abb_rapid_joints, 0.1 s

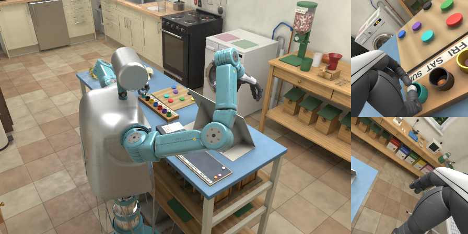R joints 114 38 -55 90 75 -113 44, 489 -231 487, 0 0 -100, 100 0 0, 96, tips 15 -12 123, 21 106 124, 4 106 125. L joints 85 97 -114 65 122 -25 -23, 319 743 47, 0 0 -100, -90 -43 0, 4, tips 18 -33 106, 19 -59 108, 6 -44 68. Torso joints 370. Base. Camera -134 -1122 1090, 29 79 -55, 94 -35 0
T_ROB_R: MoveAbsJ [113.8,37.9,-54.8,89.7,74.7,-113.1,44.4], vmax, fine, tool0;
T_ROB_R: g_MoveTo 96.0;
T_ROB_R: Set_thumb [15.0,-12.0,123.1];
T_ROB_R: Set_index [21.2,105.6,124.3];
T_ROB_R: Set_middle [4.0,106.3,125.3];
T_ROB_L: MoveAbsJ [85.3,97.4,-113.6,65.5,122.1,-25.1,-23.4], vmax, fine, tool0;
T_ROB_L: g_MoveTo 3.6;
T_ROB_L: Set_thumb [18.2,-32.9,106.4];
T_ROB_L: Set_index [18.7,-58.7,108.4];
T_ROB_L: Set_middle [6.4,-44.3,67.8];
Set_torso [369.7];
Set_base [0.0,0.0,0.0];

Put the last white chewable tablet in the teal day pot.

T_ROB_L: MoveAbsJ [85.6,97.1,-114.4,64.9,123.5,-24.9,-24.7], vmax, fine, tool0;
T_ROB_L: g_MoveTo 0.2;
T_ROB_L: Set_thumb [18.1,-34.0,105.3];
T_ROB_L: Set_index [19.3,-54.8,106.4];
T_ROB_L: Set_middle [6.4,-44.3,67.9];
